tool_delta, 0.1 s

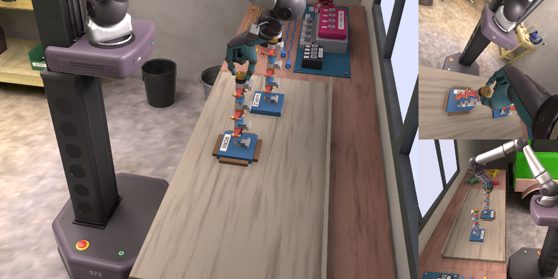R 83 586 1093, 1 100 1, -79 0 62, 15, tips 16 26 124, 15 69 125, 6 44 74, -10 41 66, -21 39 59. Base. Camera 864, 0 59 81, 100 0 0

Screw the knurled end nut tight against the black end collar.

R499500500499501481495t499504500i499497500m499500500r500500500l500500500
